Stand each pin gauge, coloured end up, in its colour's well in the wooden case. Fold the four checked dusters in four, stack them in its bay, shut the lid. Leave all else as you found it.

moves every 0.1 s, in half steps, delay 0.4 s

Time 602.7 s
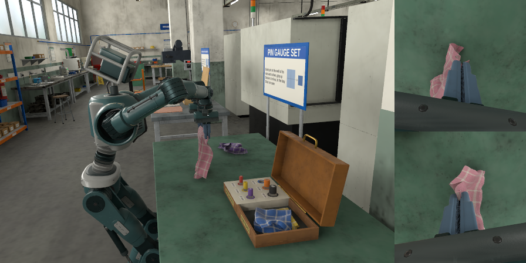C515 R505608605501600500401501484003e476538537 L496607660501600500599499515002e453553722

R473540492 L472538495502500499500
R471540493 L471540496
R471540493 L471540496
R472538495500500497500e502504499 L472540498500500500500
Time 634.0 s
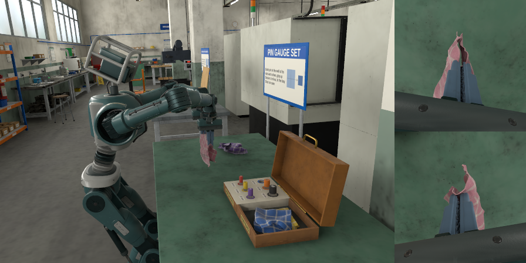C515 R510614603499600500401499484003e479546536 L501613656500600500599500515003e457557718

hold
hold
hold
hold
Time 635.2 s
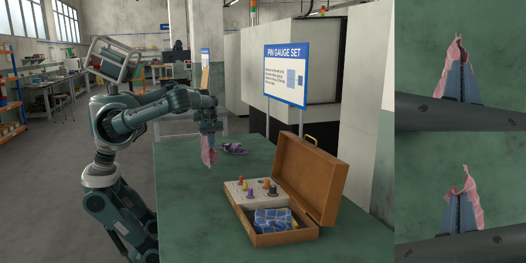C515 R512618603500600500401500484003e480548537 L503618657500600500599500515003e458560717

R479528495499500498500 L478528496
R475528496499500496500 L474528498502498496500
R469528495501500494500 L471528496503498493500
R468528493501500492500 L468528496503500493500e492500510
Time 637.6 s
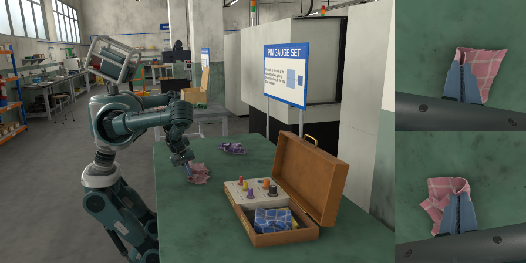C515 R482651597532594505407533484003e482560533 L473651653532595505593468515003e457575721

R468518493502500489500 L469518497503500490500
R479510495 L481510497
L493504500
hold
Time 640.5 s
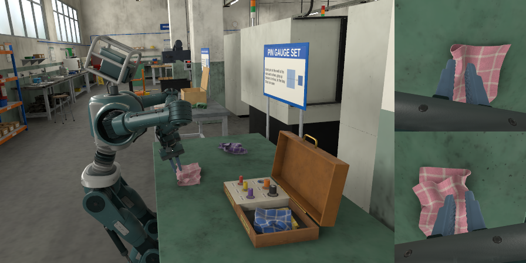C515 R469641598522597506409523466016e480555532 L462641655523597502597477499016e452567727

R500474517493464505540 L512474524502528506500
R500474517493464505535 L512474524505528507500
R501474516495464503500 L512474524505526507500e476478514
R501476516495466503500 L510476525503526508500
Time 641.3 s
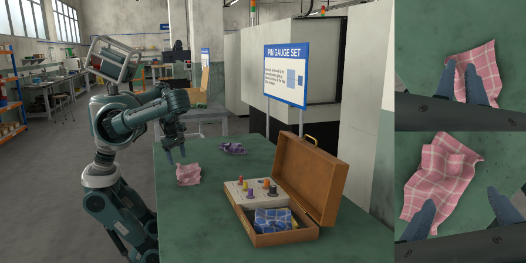C515 R469630606513599507438514423085e478546535 L468630664515599498591486460016e440559737

R501476516495466503500e499488513 L510476525503528508500
R500474517495464503500 L512474524503528508500
R500474517495464503500 L510474525503526505500
R500474514495466503500 L510474525503526505500
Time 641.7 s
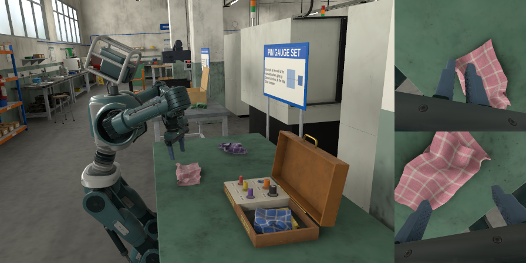C515 R469625609508599506459509409088e478545537 L470625669511599498581490442016e435558740

R500476514495466503500 L512476524502528506500
R501476516495464503500 L512476524503528508500
R501474516493464505500 L510474525505528507500
R500476514495468503500 L512476524503526505500
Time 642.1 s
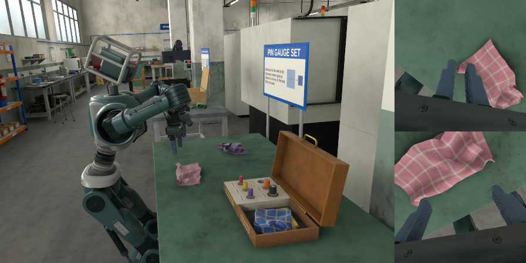C515 R470619613504600504486505401088e479543540 L473619675505600498566495425016e432557741

R500486510497480502500 L508484514
L502496506501506502500
hold
L500502500500500500500
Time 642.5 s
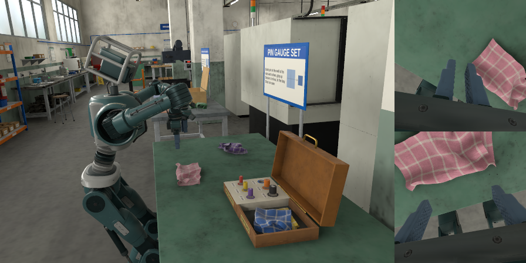C515 R470614616500600501509501400088e480543543 L475614680501600500552499415016e431557742

hold
hold
R501508492500514500460e497494495 L498508490500488500520e507492495
R502518486500528500460e496494491 L495518479500476500500
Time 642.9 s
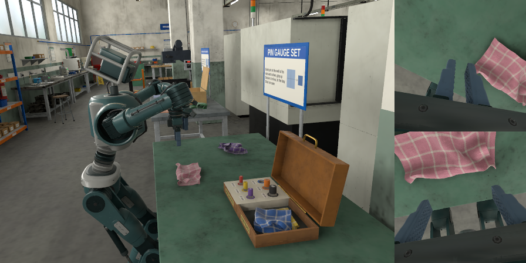C515 R470613617500600500515500401088e480543544 L476613681500600500548500412016e431557742

R502522486500536500460 L493522473500472500500
R502522486500536500460 L492524474500472500500
R502522486500536500466 L493524476500472500500
R501522484500534500500 L493522476500472500500
R502524486500534500500 L493522476500474500500
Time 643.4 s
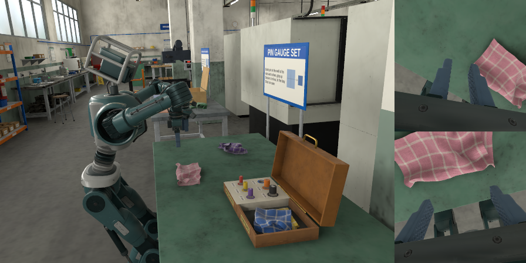C515 R470615615500600500502500400074e479542543 L475615678500600500557500418034e433556740

R502522486502536499500 L493522476499474498500
R502522486500536500500 L493522476499472498500
R502522486500534500500 L493522476500472500500
R502524486500534500500e497500492 L494524475500472500500
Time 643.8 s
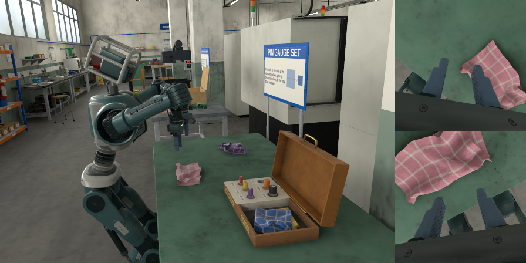C515 R470620612500600500476500403038e479543540 L473620673500600500573500432036e437557738

R503522483500536500500 L494524475500472500500e522498482
R501522484500536500500 L493522476500474500500
R502522486500534500500 L494520477502474499500
R504522488500534500500 L493522476499472498500
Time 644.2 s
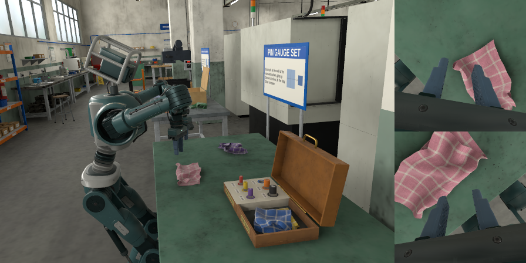C515 R471625609500600500452500412036e479544539 L472625668500600500585500447036e441558735

R502522486500534500500 L493522476499472498500
R501522484500536500500 L493524476500472500500
R501522484500536500500 L494524475500472500500
R502522486500534500500 L494522475500472500500
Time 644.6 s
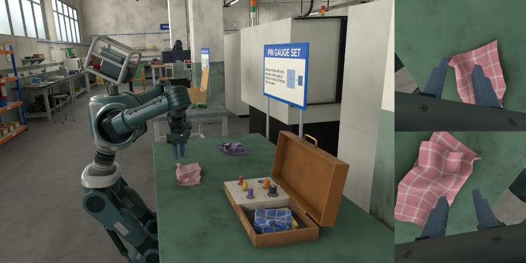C515 R471630606500600500431500428036e479546537 L470630663500600500594500465036e446558731

R502522486500534500500 L493522476500472500500
R502524486500534500500 L493522476499474498500
R502524486500536500500e501506494 L493522476499474498500
R502522486500536500500 L493522476500472500500
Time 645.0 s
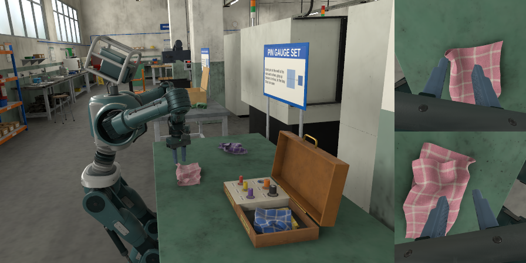C515 R472635602500600500414500448036e479548535 L469635657500600500599500486036e451560727

R502518486500532500500 L494522477500474500500
R501514492500520500500 L497514485500484500500
hold
R500500500
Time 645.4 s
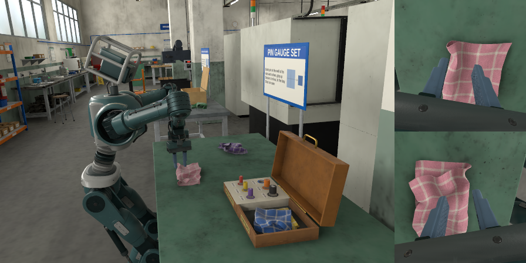C515 R472640599500600500404500472036e479550533 L467639652500600500600500506036e455562722

hold
hold
hold
R499522498 L498522501e503506498
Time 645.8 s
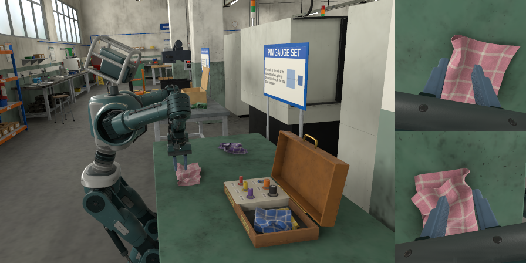C515 R472642598500600500401500484036e479551533 L466642650500600500599500516036e457563721

R498544497 L497542500e509518491
R497556495 L497554500e510526493
R496554498 L497552500
R495552496e510546500 L496552501499500498500
R495548496e507554493 L496548501
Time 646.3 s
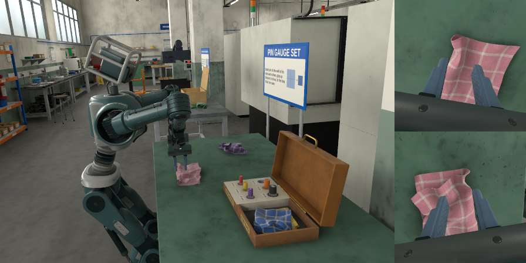C515 R472645598500600500401500484036e480553534 L466645650500600500599500515036e458565720

R498530497e503538490 L498530501
L500510500
R500502500
hold
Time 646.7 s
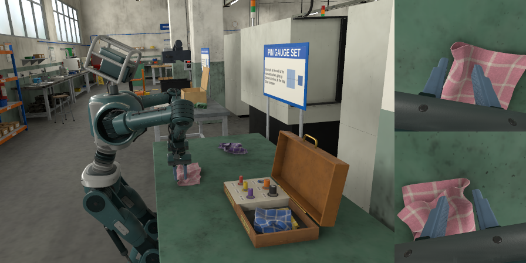C515 R471656597500600500401500484036e483563534 L465656650500600500599500515036e459572719

R500500500501500502464 L500500500500500500465
hold
hold
hold
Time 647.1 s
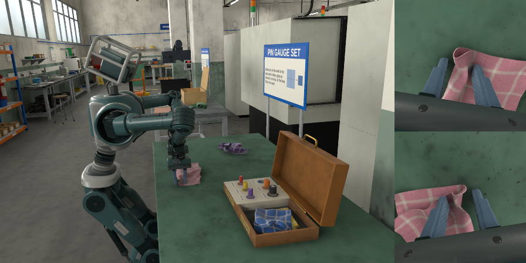C515 R471659596500600500401500484036e483564534 L465658650500600500599500516036e459572719

hold
hold
hold
hold
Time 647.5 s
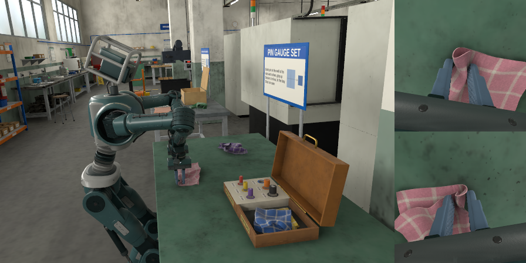C515 R471659596500600500401500484011e483564534 L465658650500600500599500516014e459572719

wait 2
R503478500 L503480500
R506456501 L503458500
R508444501499502498500 L503444500
R508444501 L503444500501500502500
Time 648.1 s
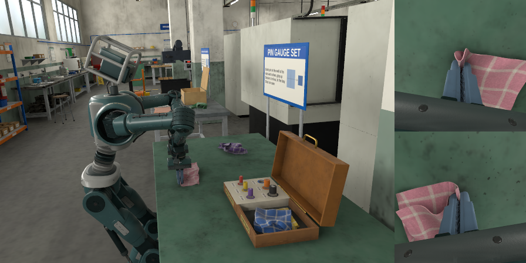C515 R471659597500600500401500484003e483564534 L465658650501600500599500515003e459572719

R507444503 L506446501
R506444501e486464490 L506446501e492464503
R502444499e484462491 L500444500
R497442500 L494442499
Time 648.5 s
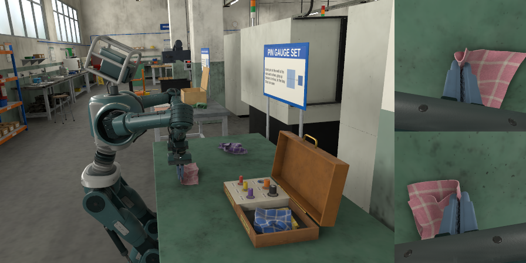C515 R472650597501600500401501484003e481558531 L466649650501600499599500515003e457567720

R494442499 L490440497
R494442499 L489440498
R493442497 L492442499
R493442497 L492442499
